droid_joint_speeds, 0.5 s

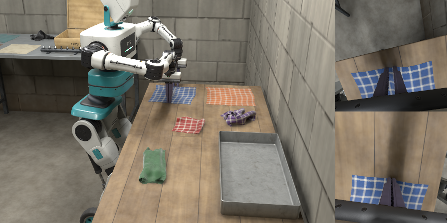R joints 82 0 -94 96 82 -86 1, 343 83 14, 0 2 -100, -100 -9 0, 3. L joints 97 84 -111 132 81 -79 -36, 312 338 14, 0 0 -100, 100 9 0, 14. Torso joints 330. Base. Camera 914 -1910 876, -25 88 -41, 96 28 0

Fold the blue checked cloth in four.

[0.00, 0.00, 0.00, 0.00, 0.00, 0.00, 0.00, 0.97, 0.00, -0.02, 0.00, -0.01, 0.01, -0.01, 0.00, 0.93, 0.000, 0.000, 0.000, 0.000]
